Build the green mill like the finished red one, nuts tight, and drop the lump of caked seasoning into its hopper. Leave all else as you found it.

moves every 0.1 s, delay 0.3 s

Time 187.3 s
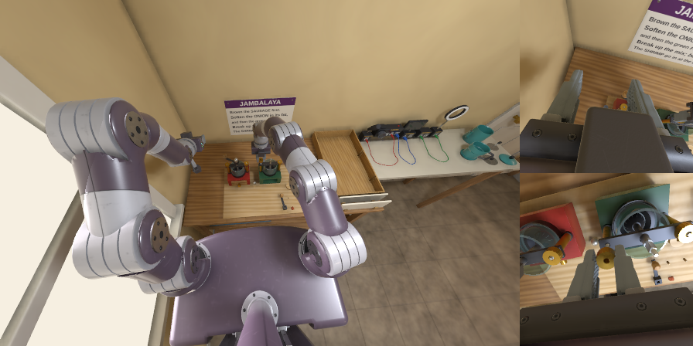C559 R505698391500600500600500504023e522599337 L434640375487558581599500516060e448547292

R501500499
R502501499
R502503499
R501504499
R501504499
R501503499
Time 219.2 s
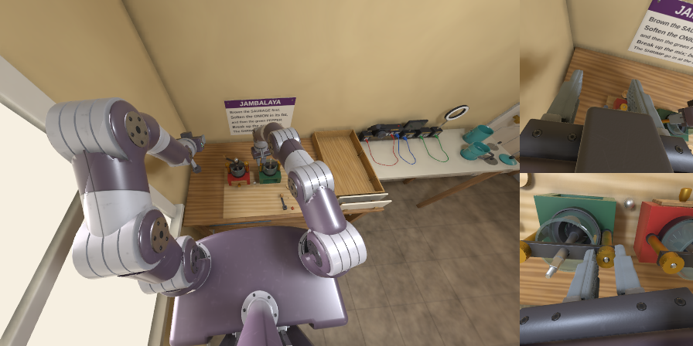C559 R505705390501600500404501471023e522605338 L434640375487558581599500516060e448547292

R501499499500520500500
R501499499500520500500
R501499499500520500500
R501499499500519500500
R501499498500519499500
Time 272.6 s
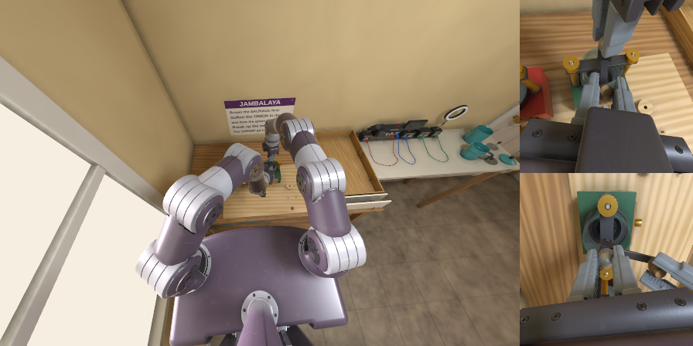C559 R518696392499600500505500400019e530596338 L514697376523558578596500471021e491597314

R499499499500555499500
R499499499500556500500
R500499500500556500500
R500499500500556500500
R500499500501556500500
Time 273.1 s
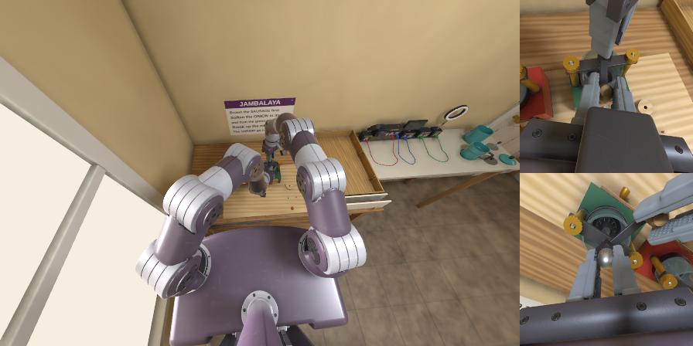C559 R518696392500600500418500443019e530595338 L514697376523558578596500471020e491597314

R500499500501556499500
R500499500500555499500
R500499500500556500500
R500499500501556500500
R500499500501556499500
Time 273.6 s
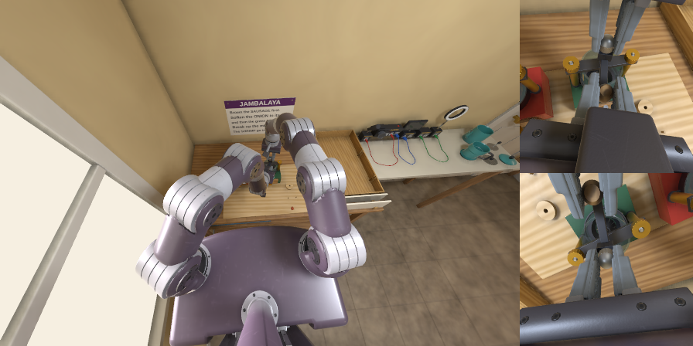C559 R518696392500600500409500541019e530595338 L514697376524557578596500471021e491597314

R500499499500556499500
R500499499500556500500
R500499499500555500500
R500499499500556499500
R500499499500556499500
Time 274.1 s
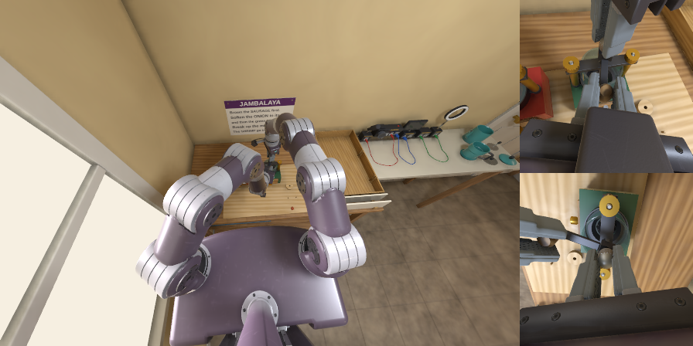C559 R519696392500600500487500599019e530595338 L514697376524558578596500471021e491597314

R499499499501555499500
R499499499501555499500
R500499499501542500500
R500499499500520500500
hold
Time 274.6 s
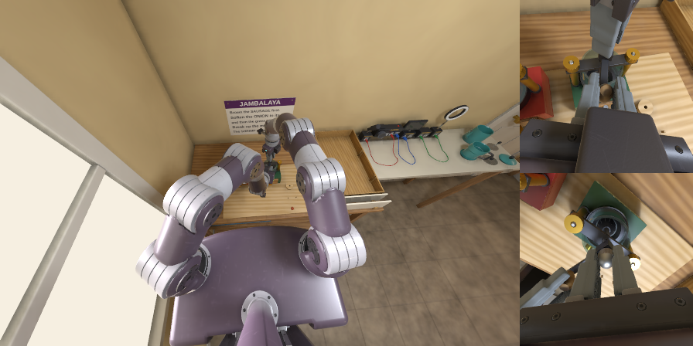C559 R518696392500600500578500563019e530596338 L514697376523558578596500471020e491597314

hold
R500499499501500500511
hold
hold
hold
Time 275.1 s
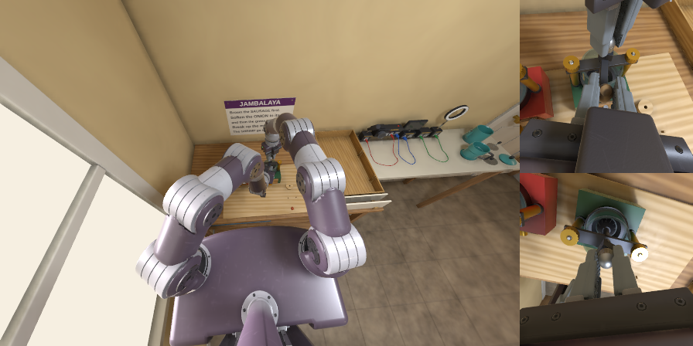C559 R519696392500600500588500548029e530596338 L514697376523558578596500471021e491597314

R499499498500494500500
R499499498500475500500
R499499499500455500500
R500499499500446500500
R500499499500445500500
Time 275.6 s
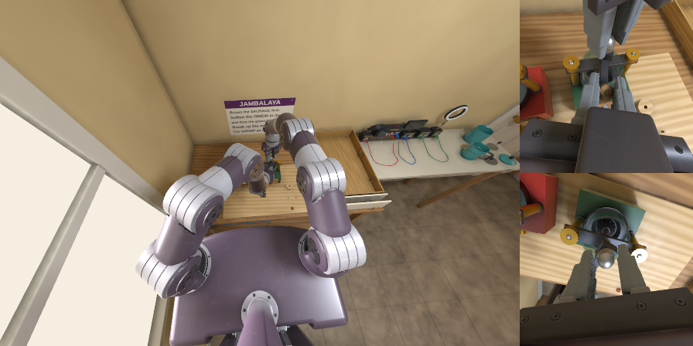C559 R518696392500600500579500561030e530595338 L514697376523558578596500471021e491597314

R500499498500445500500
R499499498500445500500
R499499499500444500500
R500499499500444500500
R500499499500444500500
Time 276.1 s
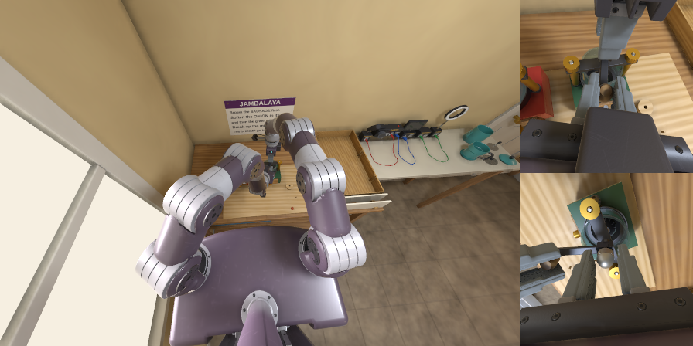C559 R518696392500600501491499600030e530595338 L514697376523558578596500471021e491597314

R500499498500444500500
R499499498500445500500
R499499499500445500500
R500499499500444500500
R500499499499445500500
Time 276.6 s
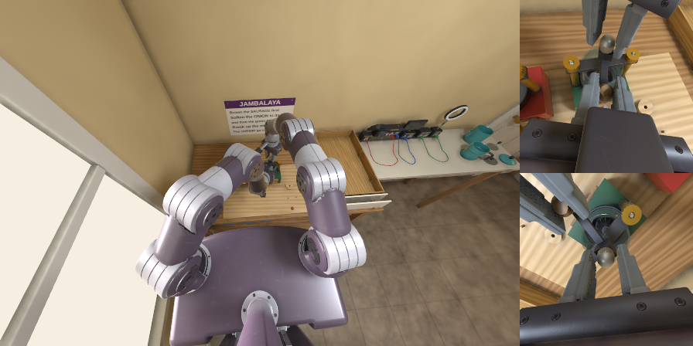C559 R518696392500600501410499545030e530595338 L514697376523558578596500471021e491597314

R500499499499445500500
R499499498500445500500
R499498498500444501500
R499498498500444501500
R500499499500444500500
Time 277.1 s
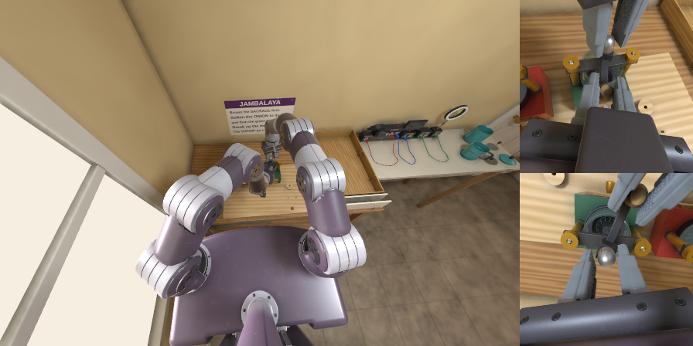C559 R518696392500600500415500447030e530596338 L514697376523558578596500471021e491597314

R500499499501444500500
R500499499501444500500
R500499499500444500500
R499499499500444500500
R499499499500444500500
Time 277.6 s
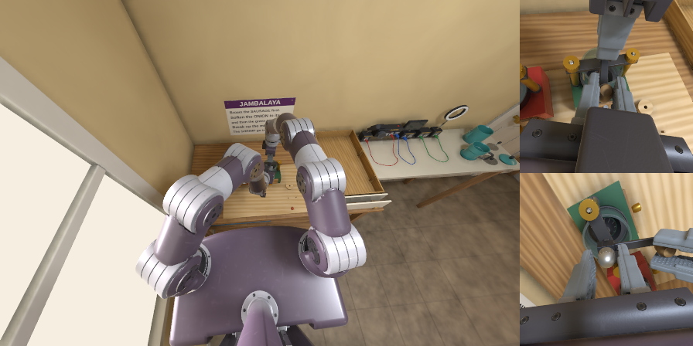C559 R519696392499600500501500400030e530595338 L514697376523558578596500471021e491597314

R499499498500444500500
R500499498500444501500
R500499499500445501500
R500499499501450500478
R499499499501468500500
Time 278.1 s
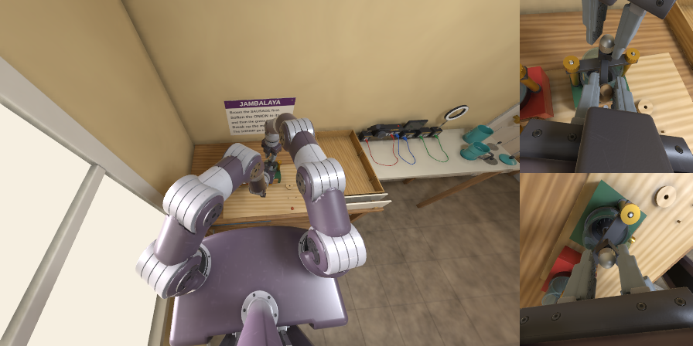C559 R518696392500600500586500449030e530596338 L514697376523558578596500471021e491597314

hold
hold
R500498499500506500500
R500498499500525500500
R499499498500545500500
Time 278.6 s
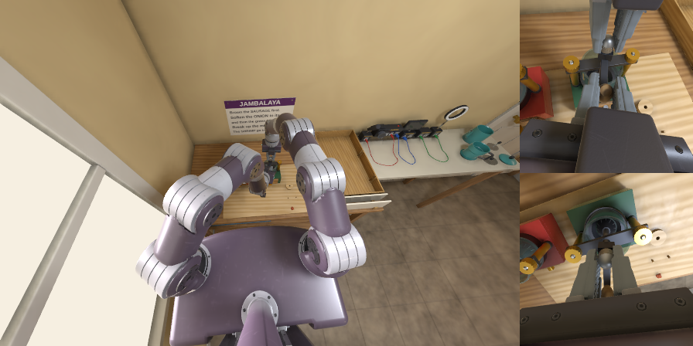C559 R518696392500600500600500495019e530596338 L514697376523558578596500471020e491597314

R499499498500554500500
R499499499500556500500
R499499499500556500500
R499499499500555500500
R499499499500556500500
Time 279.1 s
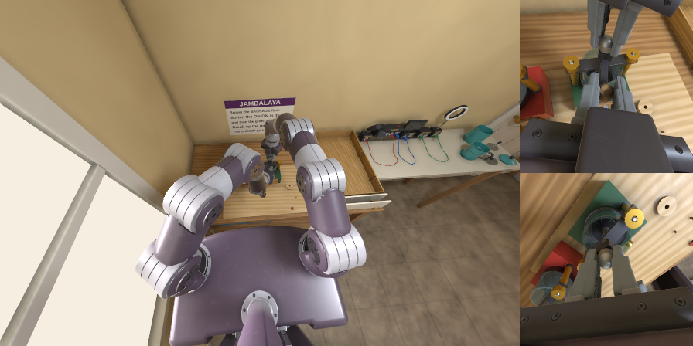C559 R518696392500600500569500428019e530596338 L514697376523558578596500471020e491597314

R499499499500556500500
R499499499500555500500
R499499499500556500500
R499499499500556500500
R499499499500556500500
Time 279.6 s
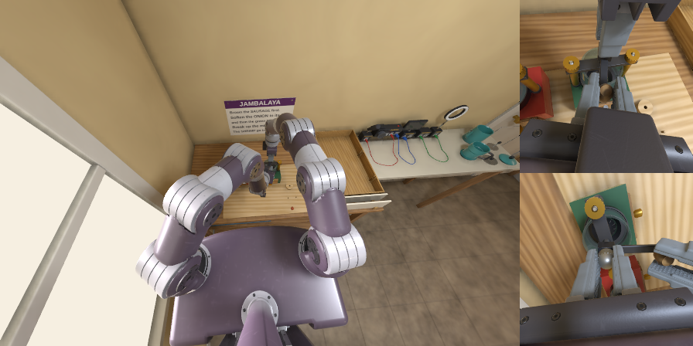C559 R518696392499600500475500403019e530596338 L514697376523558578596500471021e491597314

R499499500500556500500
R499499500500557500500
R500499500500556500500
R500499500500556500500
R500499500500556500500
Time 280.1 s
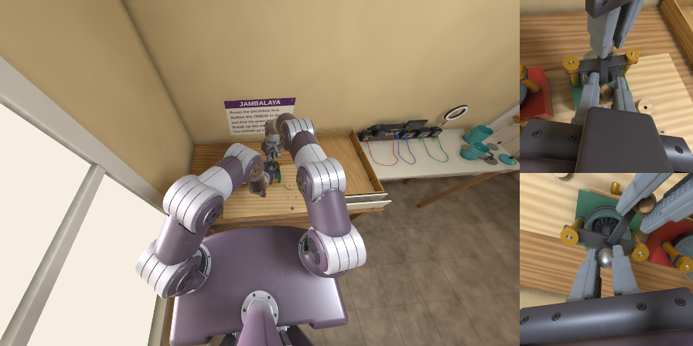C559 R518696392500600500404500471019e530596338 L514697376523558578596500471021e491597314

R500499500500556500500
R500499500500555499500
R500499500500556499500
R500499500501555499500
R500499499501555499500
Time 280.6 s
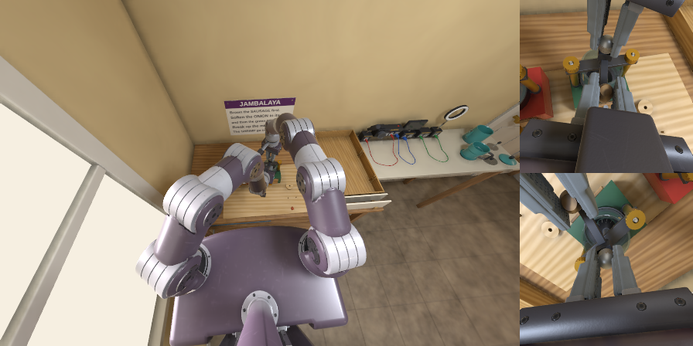C559 R518696392500600500425500567019e530596338 L514697376524557578596500471020e491597314

R500499499501556499500
R500499499500556500500
R500499499500556500500
R500499499500555500500
R500499499500556499500
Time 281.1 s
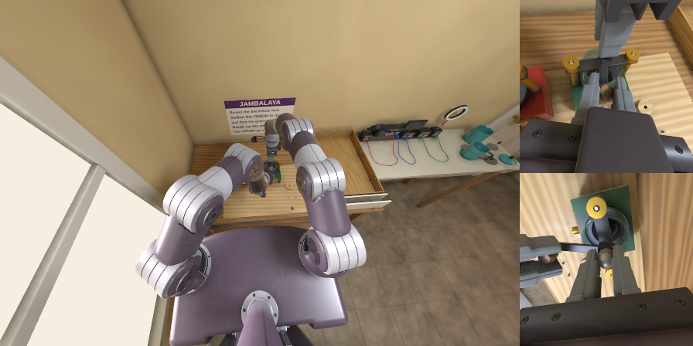C559 R518696392500600500518500598019e530596338 L514697376524558578596500471021e491597314

R500499499500550499500
R500499499500531499500
hold
hold
R500499499500500500511
